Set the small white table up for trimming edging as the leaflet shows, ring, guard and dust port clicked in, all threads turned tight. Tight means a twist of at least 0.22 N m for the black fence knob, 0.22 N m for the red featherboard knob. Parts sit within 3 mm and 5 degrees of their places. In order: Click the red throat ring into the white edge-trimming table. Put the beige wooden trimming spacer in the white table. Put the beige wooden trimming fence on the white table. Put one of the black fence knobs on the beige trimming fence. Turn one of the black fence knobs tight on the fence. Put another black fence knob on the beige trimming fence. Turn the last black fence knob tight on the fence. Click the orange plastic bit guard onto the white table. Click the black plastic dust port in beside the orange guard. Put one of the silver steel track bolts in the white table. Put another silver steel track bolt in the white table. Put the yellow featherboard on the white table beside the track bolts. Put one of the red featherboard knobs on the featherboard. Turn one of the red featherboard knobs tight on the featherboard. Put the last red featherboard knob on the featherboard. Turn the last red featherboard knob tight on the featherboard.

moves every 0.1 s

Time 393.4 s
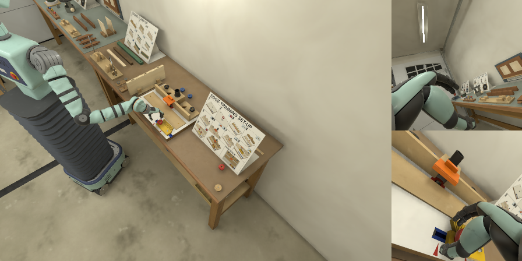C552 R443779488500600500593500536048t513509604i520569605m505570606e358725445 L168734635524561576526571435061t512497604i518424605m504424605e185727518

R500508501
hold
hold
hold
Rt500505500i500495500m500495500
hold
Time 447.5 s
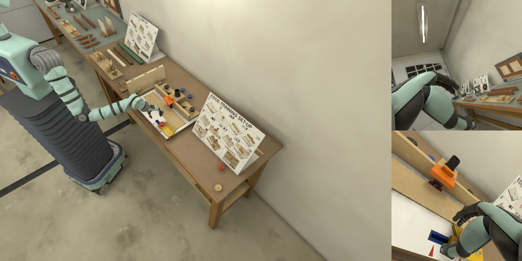C552 R443773488500600500592500539047t512510604i520570605m505569605e354730453 L168734635524561576526571435061t512497604i518424605m504424605e185727518

R501504500500488500500
R500507501500492500500
R500510501
R500512501500499500500
R500511501
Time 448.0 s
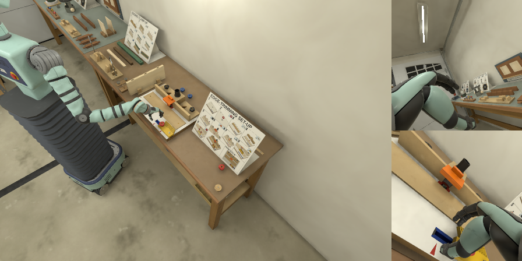C552 R443778488500600500586500551047t512510604i520570605m505569605e356729451 L168734635524561576526571435061t512497604i518424605m504424605e185727518

R500508501
R500504500
hold
hold
hold
Rt500506500i500495500m500495500
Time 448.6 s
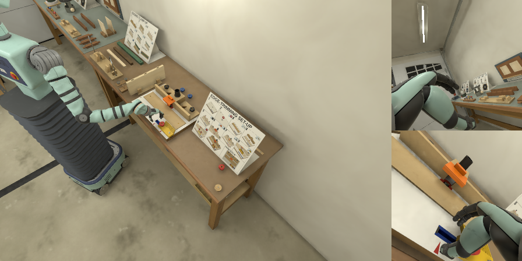C552 R443781488500600500586500551047t512510604i520570605m505569605e356729451 L168734635524561576526571435061t512497604i518424605m504424605e185727518

hold
Ri500495500m500495500
Rt500504500i500495500m500495500
Rt500504500i500495500m500495500
Ri500495500m500495500
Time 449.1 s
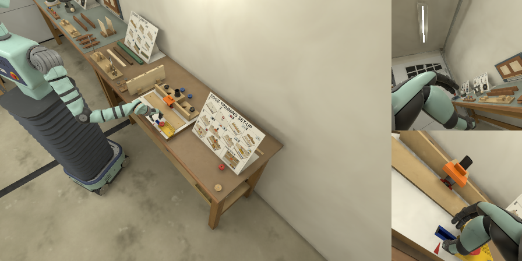C552 R443781488500600500586500551031t512517604i520561605m505561605e356729451 L168734635524561576526571435061t512497604i518424605m504424605e185727518

Rt500504500i500495500m500495500
Rt500504500i500495500m500495500
Rt500504500i500495500m500495500
Rt500504500i500495500m500495500
Rt500504500i500495500m500495500
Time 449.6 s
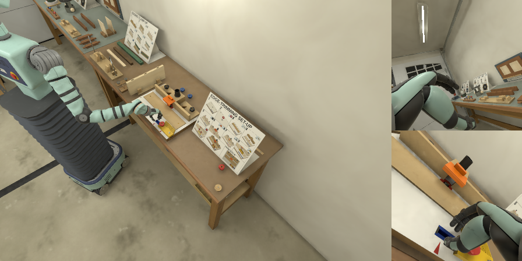C552 R443781488500600500586500551020t513522605i520555605m505554605e356729451 L168734635524561576526571435061t512497604i518424605m504424605e185727518

Rt500504500i500495500m500495500
Rt500504500i500495500m500495500
Rt500505500i500495500m500495500
Rt500505500i500494500m500495500
Rt500505500i500494500m500495500
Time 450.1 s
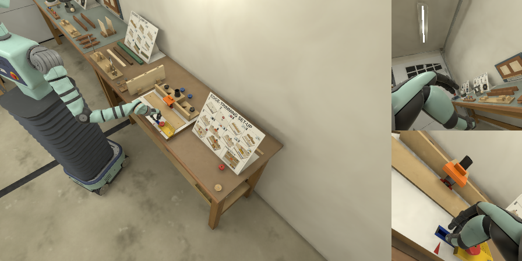C552 R443781488500600500586500551004t513529605i520546606m505546605e356729451 L168734635524561576526571435061t512497604i518424605m504424605e185727518

Rt500505500i500494500m500495500
Rt500505500
Rt500505500
Rt500504499i499497499m500498499
Rt502515494i498494497m500493496
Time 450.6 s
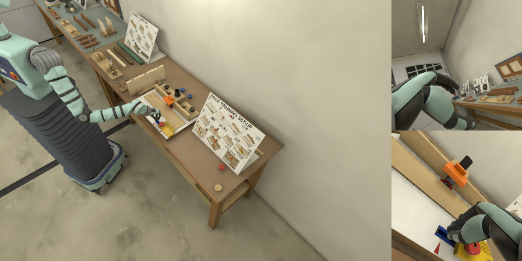C552 R443781488500600500586500551000t513534605i520541605m505542605e356729451 L168734635524561576526571435061t512497604i518424605m504424605e185727518

Rt501507497i499497499m500497498
Rt500504499i500499500m500499500
R500499501500506500500t500503499
R500499501500517500500
R500499501500525500500t500503499
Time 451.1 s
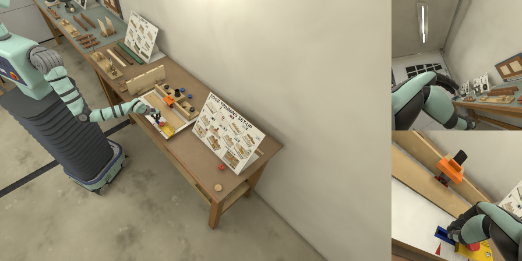C552 R443781488500600500592500540000t513535604i520541605m505541605e354731454 L168734635524561576526571435061t512497604i518424605m504424605e185727518

R500499501500528500500
R500499501499528500500
R500499501499528500500
R500500501499522500500
hold
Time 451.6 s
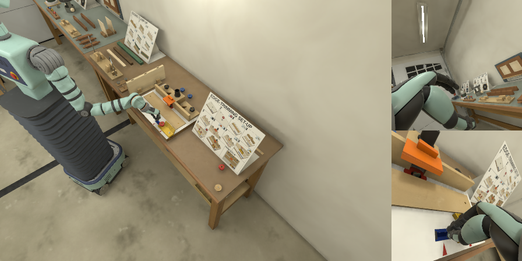C552 R443781488500600500600500492000t513535604i520541605m505541605e349737470 L168734635524561576526571435061t512497604i518424605m504424605e185727518

R500499500
hold
hold
hold
Rt500498500i501504501m500504500
Rt500484501i503517502m501518501
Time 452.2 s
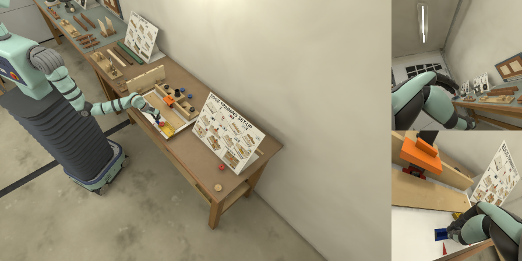C552 R443781488500600500600500491000t513535604i520541605m505541605e349737470 L168734635524561576526571435061t512497604i518424605m504424605e185727518

Rt500473501i501530501m501527501
Rt500474500i500527500m500527500
Ri499519498
Ri499509498m499508499
hold
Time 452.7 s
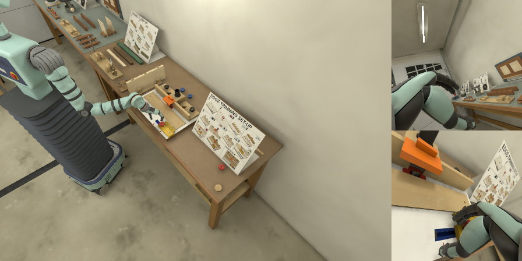C552 R443781488500600500600500491053t512506605i521572606m506573606e349737471 L168734635524561576526571435061t512497604i518424605m504424605e185727518

hold
hold
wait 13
R500495501
R500489501
R501484500
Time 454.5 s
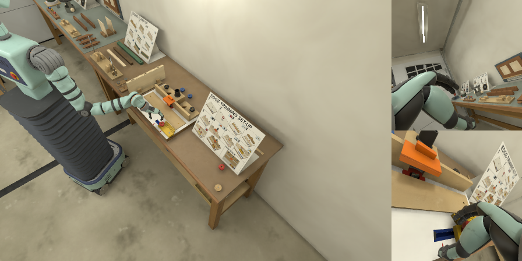C552 R443778488500600500600500491056t512505605i520573606m505573605e349737471 L168734635524561576526571435061t512497604i518424605m504424605e185727518

R501480500
R500485500
R500494500500501500500
hold
R500499500500500500500
